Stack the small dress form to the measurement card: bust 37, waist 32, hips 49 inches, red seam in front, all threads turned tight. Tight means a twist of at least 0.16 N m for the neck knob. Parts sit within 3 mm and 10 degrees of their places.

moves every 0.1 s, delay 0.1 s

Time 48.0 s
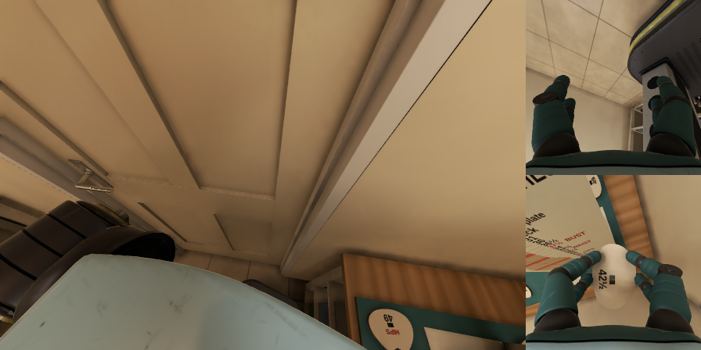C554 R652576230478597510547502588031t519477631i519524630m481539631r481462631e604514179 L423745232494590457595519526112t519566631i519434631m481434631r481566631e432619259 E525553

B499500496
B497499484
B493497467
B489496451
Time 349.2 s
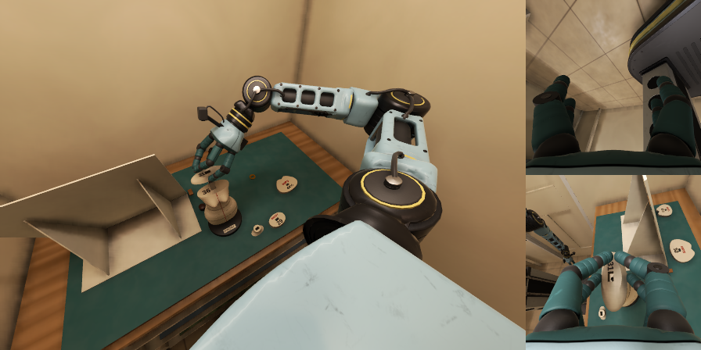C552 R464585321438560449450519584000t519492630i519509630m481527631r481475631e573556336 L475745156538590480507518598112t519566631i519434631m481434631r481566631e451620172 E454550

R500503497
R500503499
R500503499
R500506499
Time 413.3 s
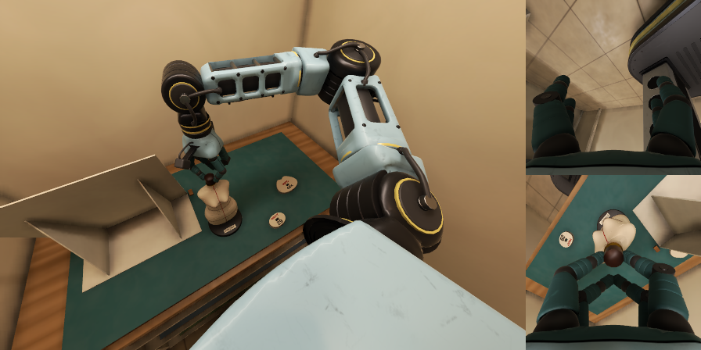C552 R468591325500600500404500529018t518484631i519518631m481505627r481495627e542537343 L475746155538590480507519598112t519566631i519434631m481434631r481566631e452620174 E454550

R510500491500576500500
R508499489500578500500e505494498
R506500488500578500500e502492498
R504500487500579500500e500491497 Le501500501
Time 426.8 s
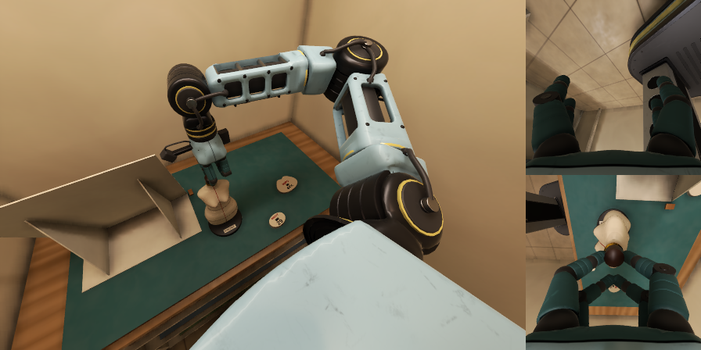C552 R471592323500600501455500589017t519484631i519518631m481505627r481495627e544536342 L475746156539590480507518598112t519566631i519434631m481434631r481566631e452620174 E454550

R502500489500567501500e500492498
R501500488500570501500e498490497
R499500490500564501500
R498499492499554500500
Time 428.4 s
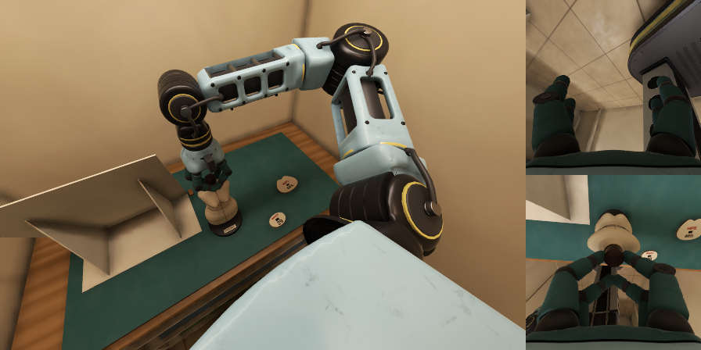C552 R469592317500600500581500558017t519484631i519518631m481505627r481495627e541532341 L475746156539590480507518598112t519566631i519434631m481434631r481566631e452620173 E454550

R501499499500506500500
R501499499500506500500
R501499499500507500500i500463477e500496499
R501499499500507500500
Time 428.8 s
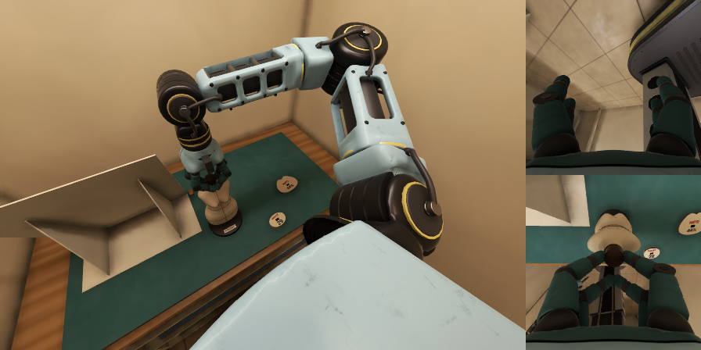C552 R469592316500600500585500553017t519484631i519518631m481505627r481495627e541531341 L475746155539590480507518598112t519566631i519434631m481434631r481566631e452620173 E454550

R501499499500506501500
R501499499500506501500
R501499499500506500500
R501499499500506500500
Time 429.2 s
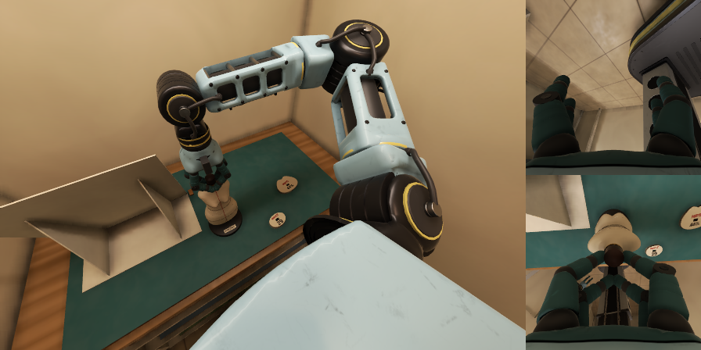C552 R469592316500600500588500547017t519484631i519518631m481505627r481495627e541531340 L475746155539590480507518598112t519566631i519434631m481434631r481566631e452620174 E454550

R501499499500506500500
R501500499501507500500
R501500499501507500500
R501499499500507500500
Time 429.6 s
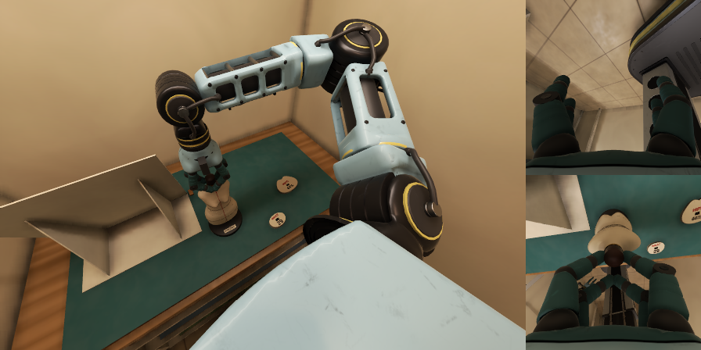C552 R468592316500600500592500540017t519484631i519518631m481505627r481495627e540530340 L475746155539590480507518598112t519566631i519434631m481434631r481566631e452620174 E454550

R501499499500506500500
R501499499500506500500
R501499499500506500500
R501499499500506500500
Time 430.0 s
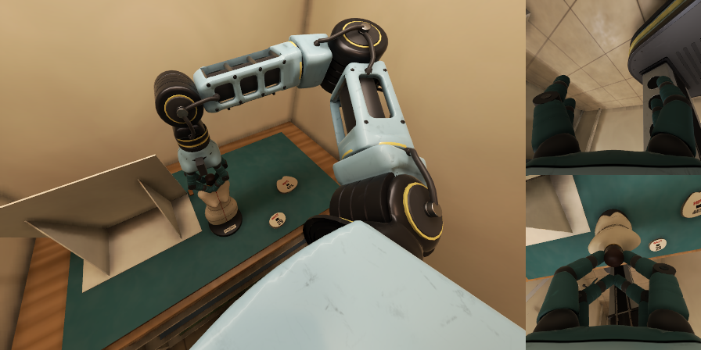C552 R468592316500600500594500534017t519484631i519518631m481505627r481495627e540530340 L475746155539590480507518598112t519566631i519434631m481434631r481566631e452620174 E454550

R501499499500506501500
R501499499500506501500
R501499499500507500500
R501499499500507500500
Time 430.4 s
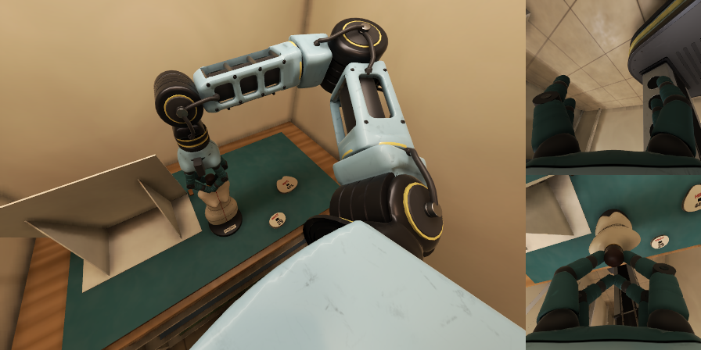C552 R468592316500600500596500527017t519484631i519518631m481505627r481495627e540530340 L475746155539590480507518598112t519566631i519434631m481434631r481566631e452620174 E454550

R500499499500507500500
R501500499501506500500
R501500499501506500500
R501499499500507500500
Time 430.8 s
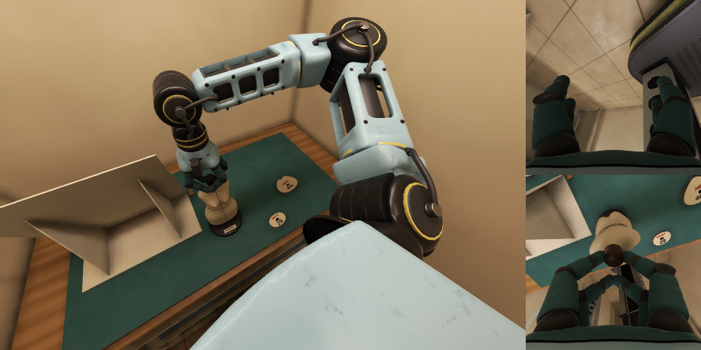C552 R467592316500600500598500519017t519484631i519518631m481505627r481495627e539530340 L475746155539590480507518598112t519566631i519434631m481434631r481566631e452620174 E454550

R500499499500510500500
R500499499500513500500
R500499499500513500500
R500499499500511500500e498495498
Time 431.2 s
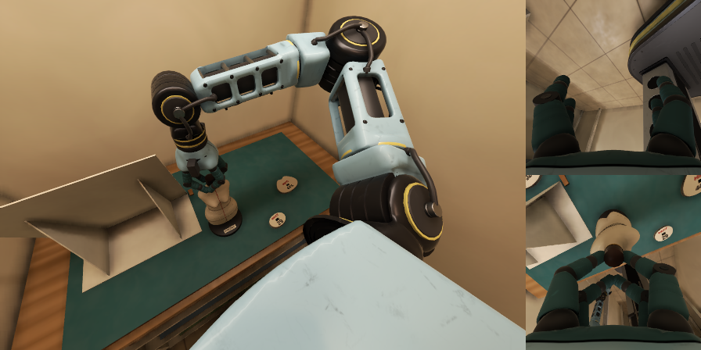C552 R467592316500600500600500508017t519484631i519518631m481505627r481495627e539529340 L475746155539590480507518598112t519566631i519434631m481434631r481566631e452620174 E454550

R500499499500509500500
R501499499500507500500
R501499499500507500500
R501499499500507500500
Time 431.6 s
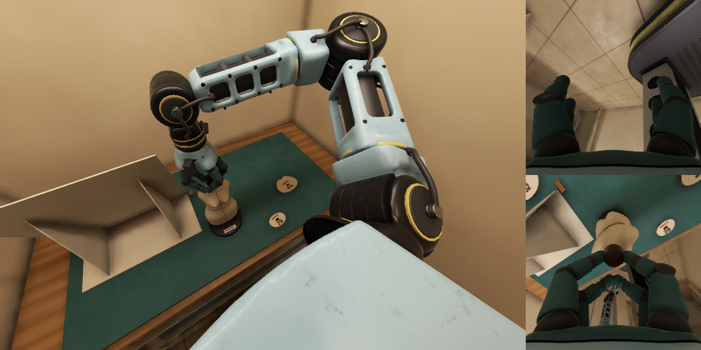C552 R466592316500600500600500499017t519484631i519518631m481505627r481495627e539528340 L475746155539590480507518598112t519566631i519434631m481434631r481566631e452620174 E454550

R501499499500500500500
hold
Ri501463476
hold
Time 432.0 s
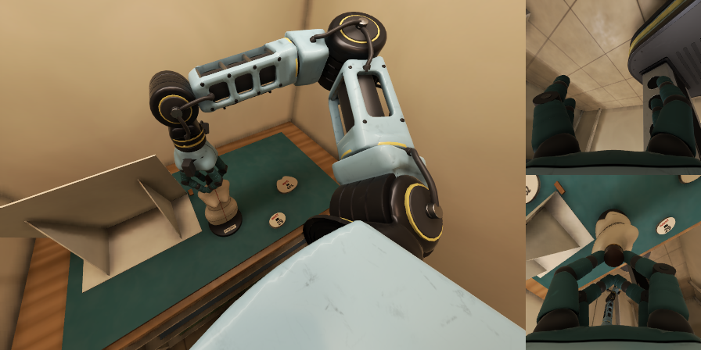C552 R466592316500600500600500498017t519484631i519518631m481505627r481495627e538528340 L475746155539590480507518598112t519566631i519434631m481434631r481566631e452620174 E454550

hold
Rt499522490i501465479m500479486r500521486
R502498499t500510497i500483493m500490495r500510495
Rt500499500i500501500m500501500r500499500
Rt500498500i500503500m500503500r500497500
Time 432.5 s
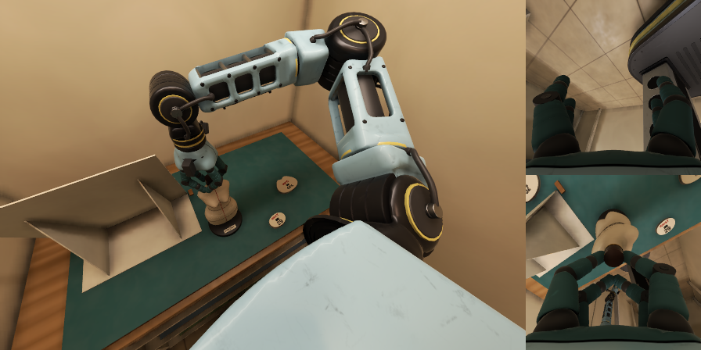C552 R466592316500600500600500499018t519484631i519518631m481505627r481495627e538528340 L475746155539590480507518598112t519566631i519434631m481434631r481566631e452620174 E454550

Rt500496499i500505500m500504500r500496500
Rt500493500i500508500m500511502r500488502
Rt500493500i500505500m500513503r500486503
Rt500497500i500502500m500512503r500488503
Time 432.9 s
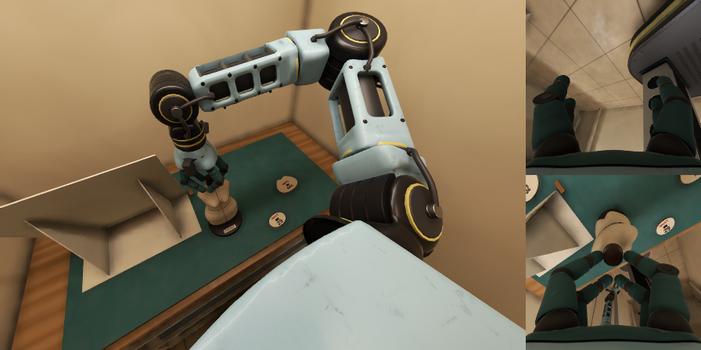C552 R466591316500600500600500499031t519477631i519524631m481513628r481487629e538528340 L475746156538590480507518598112t519566631i519434631m481434631r481566631e452620174 E454550

Rm500508502r500492502
Rm500505501r500495501
hold
hold
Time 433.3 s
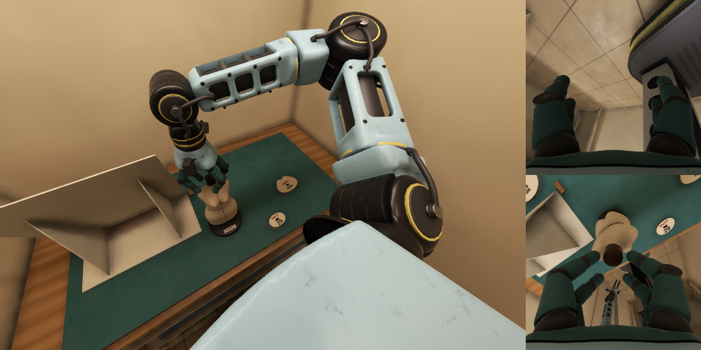C552 R466591316500600500600500499034t519475631i519525631m481523631r481477631e538528340 L475746156539590480507518598112t519566631i519434631m481434631r481566631e452620174 E454550

R498499499500513500500
R496498499500524500500m500501500
R496498499500524500500
Rt500506500i500494500m500495500r500506500
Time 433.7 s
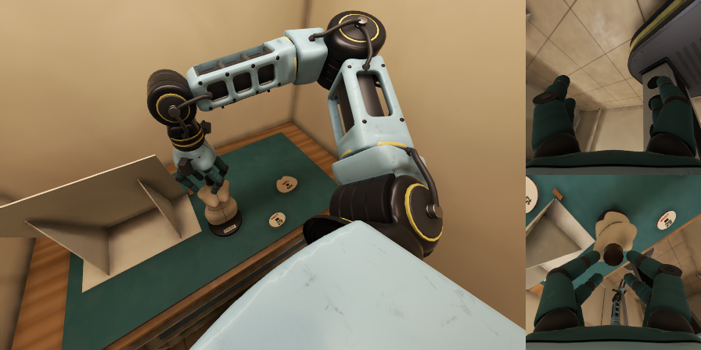C552 R465591316500600500599500484034t519475631i519525631m481524631r481476631e537528339 L475746156539590480507518598112t519566631i519434631m481434631r481566631e452620174 E454550

Rt500512500i500488500m500489500r500512500
Rt500511500i500488500m500489500
Rt500506498i500489497m500490497r500510497
Rt500515492i500475487m500478489r500522488
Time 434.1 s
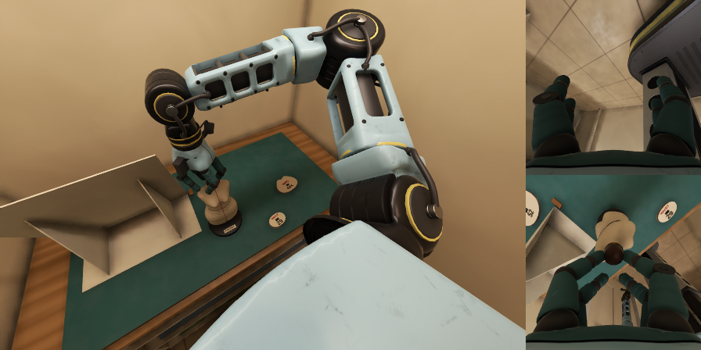C552 R465591316500600500597500475020t519482632i519519632m481514631r481486631e537527339 L475746156539590480507518598112t519566631i519434631m481434631r481566631e452620174 E454550

Rt500524486i500462476m500469479r500531478
Rt500525486i500462475m500473481r500527481
hold
Ri500462475
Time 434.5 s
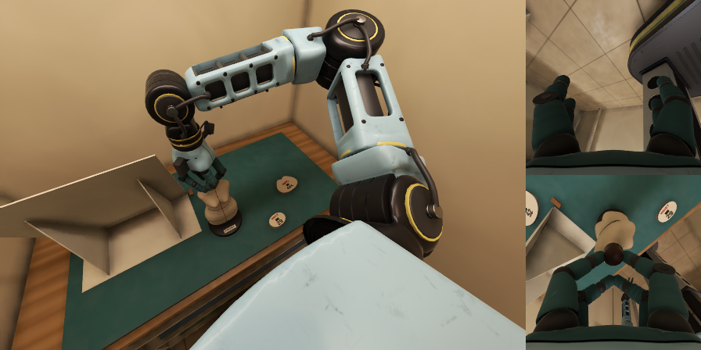C552 R465591316501600499597499476017t519484630i519517631m481505626r481495626e537527339 L475746155539590480507518598112t519566631i519434631m481434631r481566631e452620174 E454550

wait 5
R500497500
hold
hold
hold
R500497499501506501500
R499497500501511501500
R498497500501516501500
R498497501501517500500
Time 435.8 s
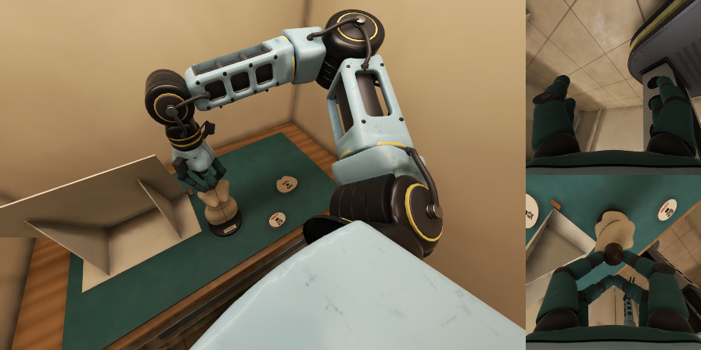C552 R465591316500600499596499471017t519484630i519517631m481505626r481495626e537527339 L475746155539590480507518598112t519566631i519434631m481434631r481566631e452620174 E454550

R498497501501518500500
R498497501501517500500e498493497
R499497500501512500500
R500497500501507501500
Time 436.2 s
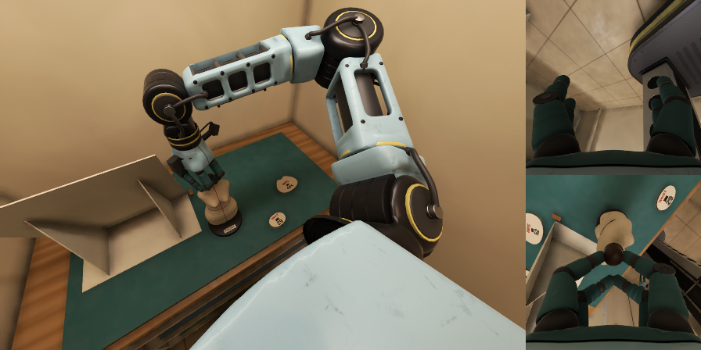C552 R464591316501600499588499453017t519484630i519517631m481505626r481495626e536527339 L475746155539590480507518598112t519566631i519434631m481434631r481566631e452620174 E454550

hold
hold
hold
R500497500501505500500
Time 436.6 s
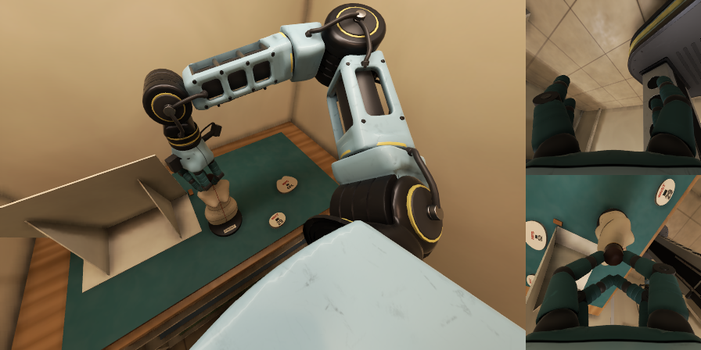C552 R464591316500600500585500448017t519484630i519517631m481505626r481495626e536526338 L475746155539590480507518598112t519566631i519434631m481434631r481566631e452620174 E454550

R499497500501511500500
R498497501501516500500
R498497501500517500500
R498497501500518500500
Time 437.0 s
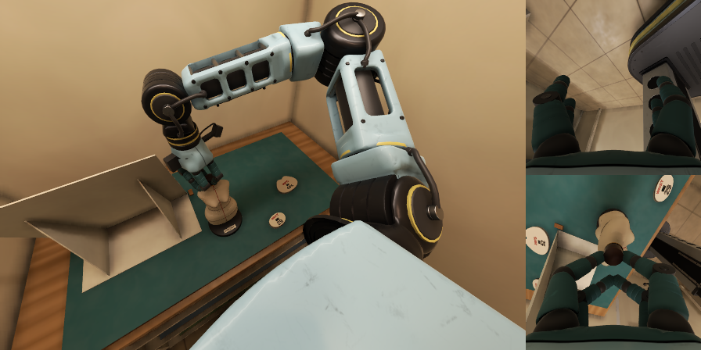C552 R463591317500600500580500440017t519484630i519517631m481505626r481495626e536525338 L475746155539590480507518598112t519566631i519434631m481434631r481566631e452620174 E454550

R499497501501517500500
R499497501501512500500
R500497500
hold
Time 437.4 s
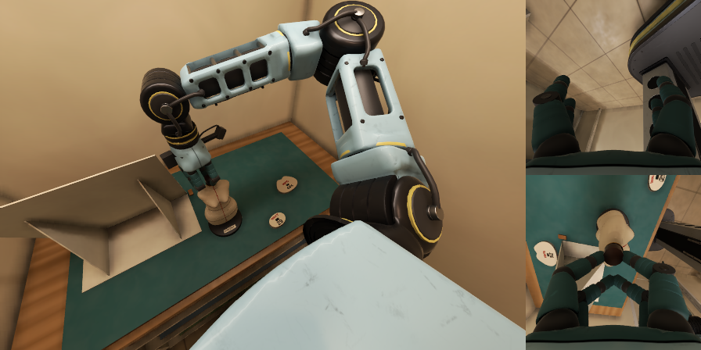C552 R462591317500600499567499426017t519484630i519517631m481505626r481495626e535525338 L475746155539590480507519598112t519566631i519434631m481434631r481566631e452620174 E454550

hold
hold
R500497500501505500500t500523488i500463475m500477484r500523484
R500497501501511500500t500522489i500464476m500478485r500522485
R499497501501516500500
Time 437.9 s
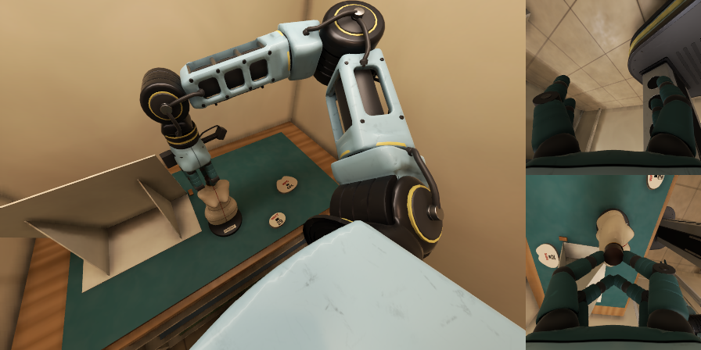C552 R462591317500600499566499425017t519484630i519517631m481505626r481495626e535525338 L475746155539590480507518598112t519566631i519434631m481434631r481566631e452620174 E454550

R499497502501518500500i500465478m500479486r500521486
R499497502501518500500
R499497502501518500500t500521490r500520487
R500497502501518500500
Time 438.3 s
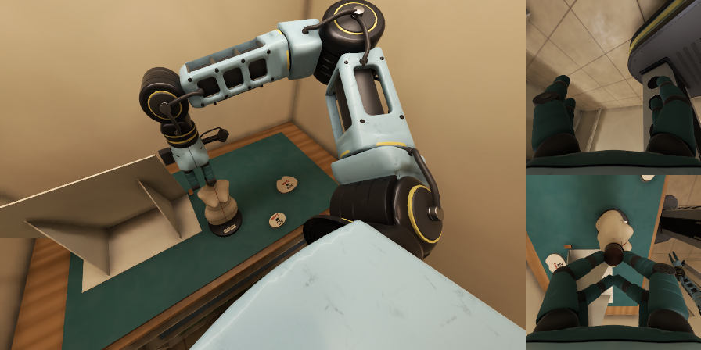C552 R462591318500600500548500413017t519483630i519517631m481505626r481495626e535524338 L475746155539590480507518598112t519566631i519434631m481434631r481566631e452620174 E454550

R500497502500518500500e499494497
R500497502500518500500i500466479m500480487
R500497502500519500500
R500497502501519500500
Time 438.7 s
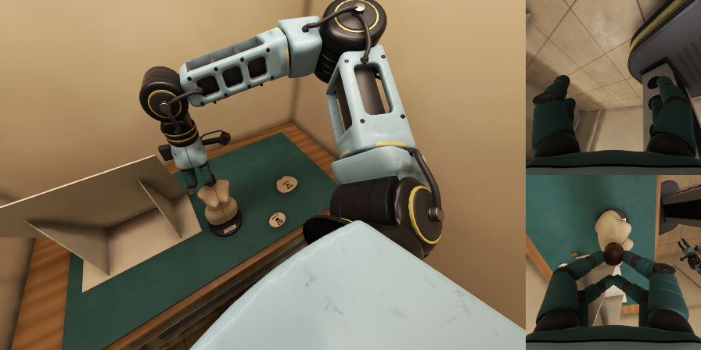C552 R462591319500600499530499405017t519483630i519517631m481505626r481495626e535523337 L475746155539590480507518598112t519566631i519434631m481434631r481566631e453620174 E454550

R500497502501519499500
R500497502501518499500
R501497502501518499500
R501497502501518500500
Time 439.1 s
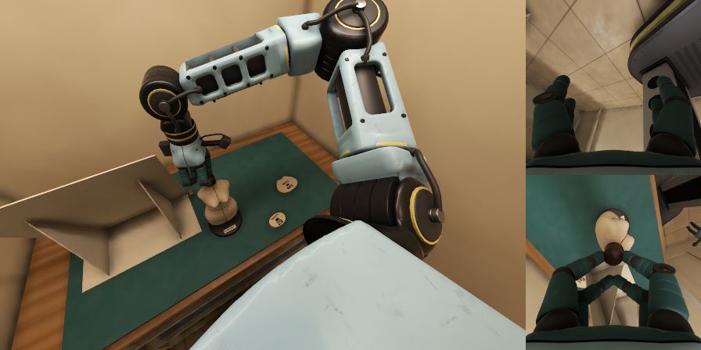C552 R461591320500600500509500400017t519483630i519517631m481505626r481495626e535522337 L475746155539590480507518598112t519566631i519434631m481434631r481566631e452620174 E454550

R501497502500519500500
R501497502500519500500
R501497502500518500500
R501499498500495500500
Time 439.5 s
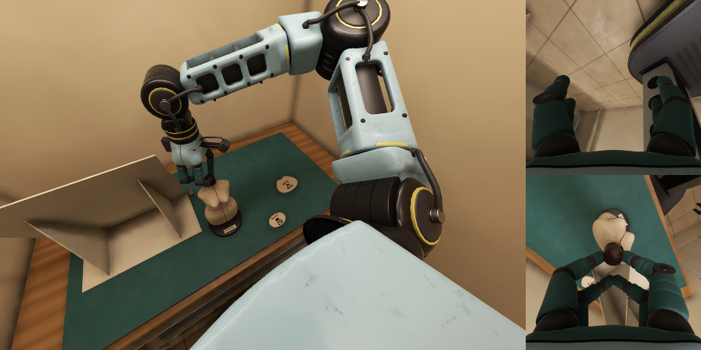C552 R461591321500600499491499400018t518483630i519517631m481505626r481495626e535522336 L475746155539590480507519598112t519566631i519434631m481434631r481566631e452620174 E454550

hold
hold
hold
hold
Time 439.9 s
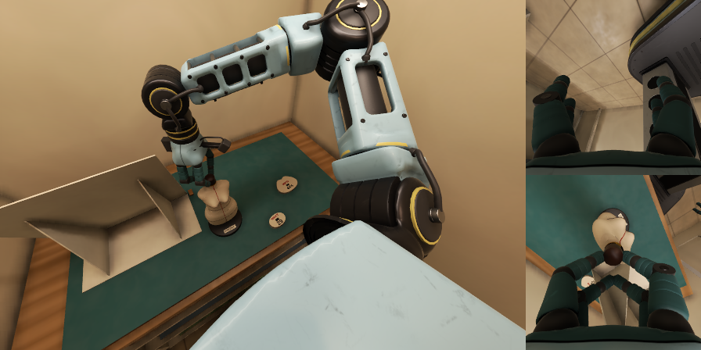C552 R461592321499600499495499400017t519483630i519517631m481505626r481495626e535522337 L475746155539590480507518598112t519566631i519434631m481434631r481566631e452620174 E454550

Rt500512496i500480491m500488494r500511494
R501498499t500501500i500498500m500499500r500501500
Rt500498500i500502500m500502500r500498500
R501498499501498500500t500496500i500504500m500504500r500497500
R501498497501487500500t500494499i500506499m500509501r500490501
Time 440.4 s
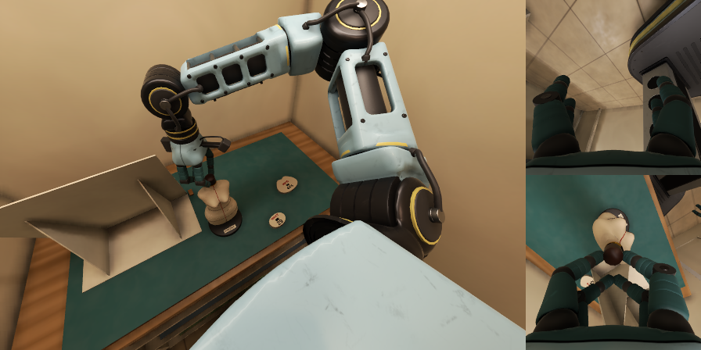C552 R461591321500600499496499400021t519481631i519519631m481507627r481494627e535522337 L475746155539590480507518598112t519566631i519434631m481434631r481566631e452620174 E454550

R501499494500473500500t500493500i500506500m500512503r500487503
R502499492500455500500t500497500i500503500m500512503r500487503
R504500490500441500500t500500501m500509503r500491503e501506503
R506499490500432501500m500506502r500494502e503507503
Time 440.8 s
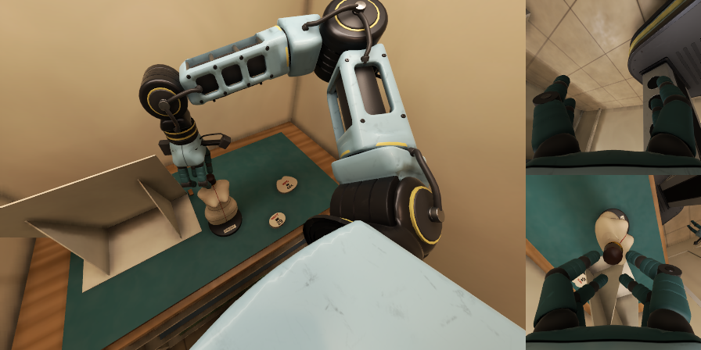C552 R461591320500600500519500402033t519475630i519524631m481518629r481482629e535523337 L475746156539590480507518598112t519566631i519434631m481434631r481566631e452620174 E454550

R508500490500429500500m500504501e505507504
R509499492500435500500
R508500494501446500500r500498500
R506499497500465501500
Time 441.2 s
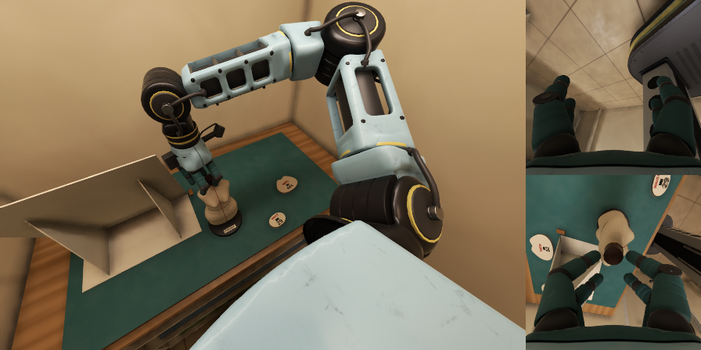C552 R463591317500600499581500441032t519476631i519524631m481524631r481477631e536526339 L475746156539590480507518598112t519566631i519434631m481434631r481566631e452620174 E454550

R504500498500481500500r500499500
R502499499500493500500
hold
hold
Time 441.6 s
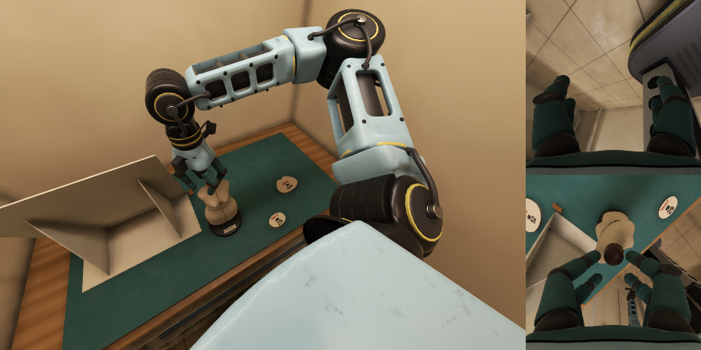C552 R464591316500600500595500469032t519476631i519524631m481524631r481476631e537527339 L475746155538590480507518598112t519566631i519434631m481434631r481566631e452620174 E454550

hold
hold
hold
R501501499
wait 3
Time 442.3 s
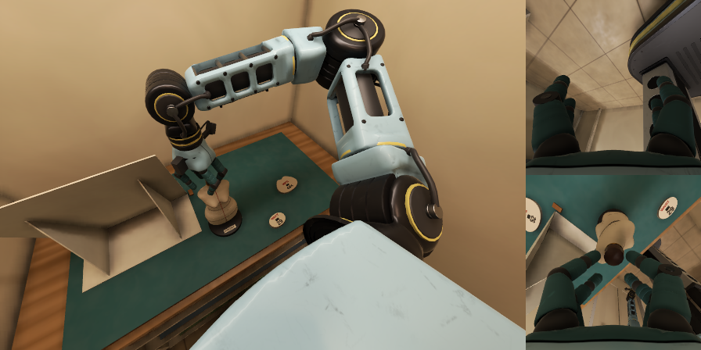C552 R465591316500600500595500469032t519476631i519524631m481524631r481476631e537527339 L475746156539590480507518598112t519566631i519434631m481434631r481566631e453620174 E454550

hold
R503499498500488500500
R505499498500478500500
R505499498500479500500
R503499499500487500500t499506500i500495500m500494500r500505500
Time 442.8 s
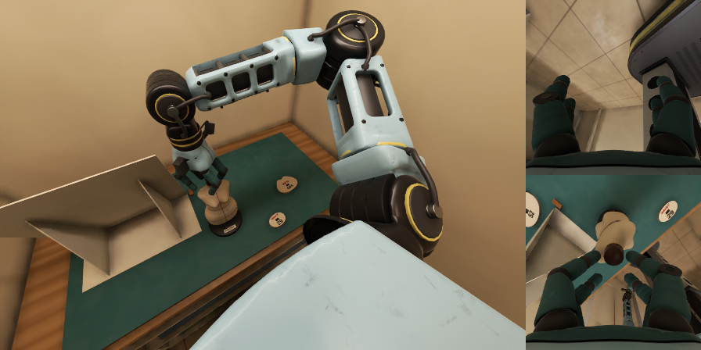C552 R465591316500600500598500482032t519476631i519524631m481524631r481476631e538528340 L475746156539590480507518598112t519566631i519434631m481434631r481566631e453620174 E454550

R502499499t499512500i500489500m500488500r500511500
Ri500489500r500511500
Rt500506498i500491497m500491497r500509497
Rt500515492i500476488m500479489r500521489
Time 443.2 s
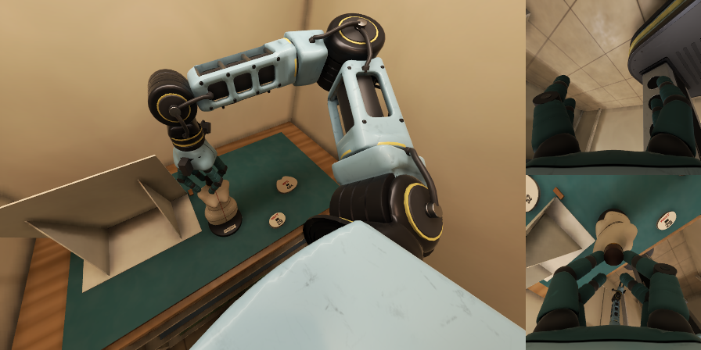C552 R466591316500600500599500489020t518483632i519519632m481515631r481484631e538529340 L475746155539590480507518598112t519566631i519434631m481434631r481566631e453620174 E454550

Rt500524486i500463477m500469479r500531480
Rt500525486i500463476m500473481r500527481
Ri500463476r500523484
Rr500523484
hold
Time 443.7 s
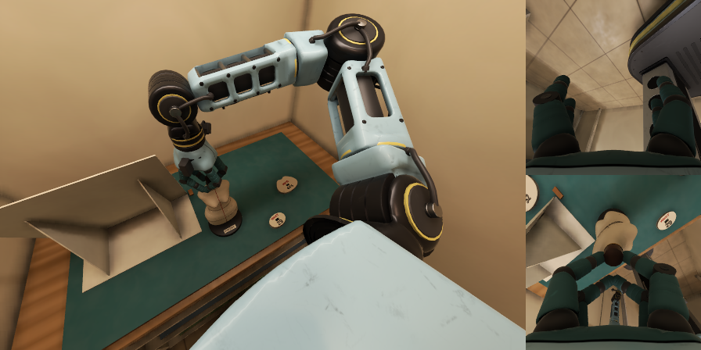C552 R466592315500600499599500490017t518484630i519517630m481505626r481495626e538529340 L475746155539590480507519598112t519566631i519434631m481434631r481566631e453620174 E454550

Ri500463476
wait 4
R501497498
hold
hold
R500497499501505501500
R499497499501511501500
R498497499501516501500
R498497499500518500500
R498497499500518500500e497494497
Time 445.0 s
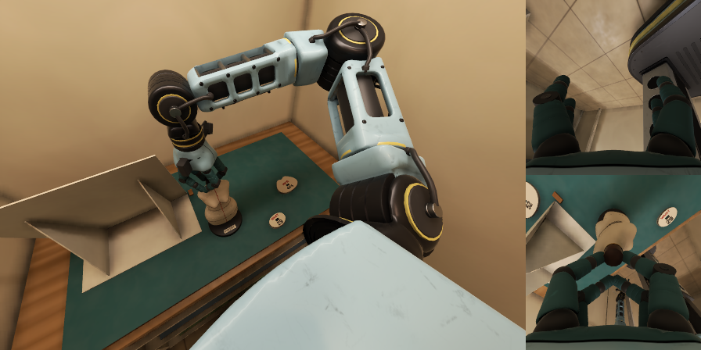C552 R465592316500600500598500479017t518483630i519517630m481505626r481495626e537528339 L475746155539590480507519598112t519566631i519434631m481434631r481566631e453620174 E454550

R498497499500517500500
R499497499501513500500
hold
hold
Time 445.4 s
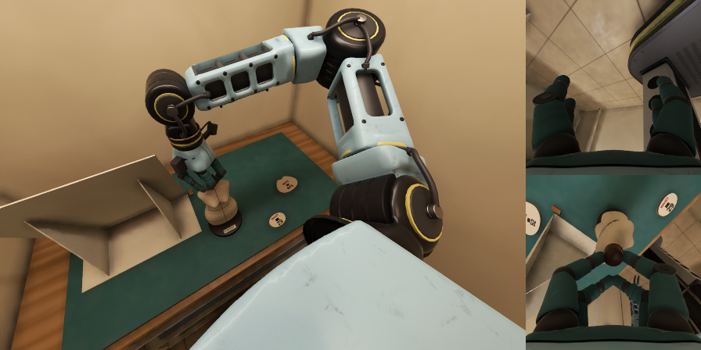C552 R465591316500600499593500464017t518483630i519517630m481505626r481495626e537527339 L475746155538590480507519598112t519566631i519434631m481434631r481566631e452620173 E454550

hold
hold
R500497499500506500500
R499497499500511500500
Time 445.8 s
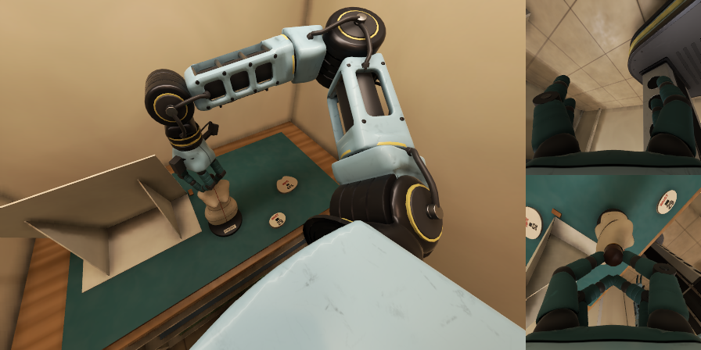C552 R464591316500600499592500461017t518483630i519517630m481505626r481495626e537527339 L475746155539590480507519598112t519566631i519434631m481434631r481566631e452620173 E454550

R498497500501516500500
R498497500501517500500t501525487i499463475
R498497500501518500500
R499497500501517500500
